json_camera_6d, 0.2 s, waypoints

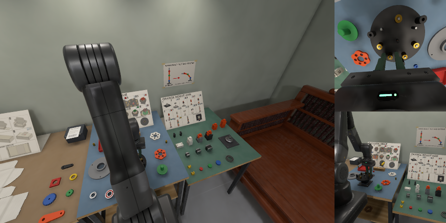R -176 255 758, 1 81 58, -99 10 -13, 26. Base. Camera 740, 0 -81 -58
{"arm": {"position": [-0.176, 0.255, 0.758], "rotation": [0.166, 0.575, -0.801, -0.986, 0.102, -0.131], "gripper": 0.026}, "base": [0.000, 0.000, 0.000]}

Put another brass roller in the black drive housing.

{"arm": {"position": [-0.173, 0.242, 0.749], "rotation": [0.166, 0.576, -0.801, -0.986, 0.102, -0.131], "gripper": 0.026}, "base": [0.000, 0.000, 0.000]}
